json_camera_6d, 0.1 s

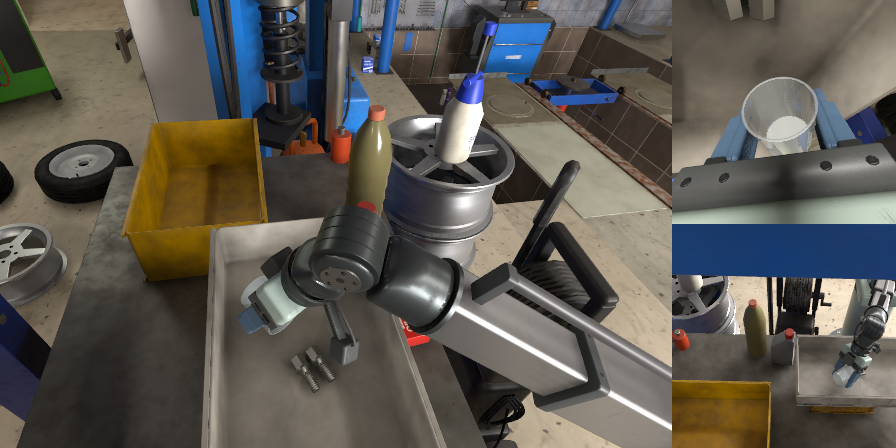R -96 117 529, -50 43 75, -63 41 -66, 56. Camera 679, 5 -72 -69
{"arm": {"position": [-0.096, 0.117, 0.529], "rotation": [0.587, 0.807, -0.065, -0.634, 0.409, -0.656], "gripper": 0.056}}

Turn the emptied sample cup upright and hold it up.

{"arm": {"position": [-0.095, 0.112, 0.520], "rotation": [0.583, 0.781, -0.226, -0.680, 0.317, -0.661], "gripper": 0.050}}
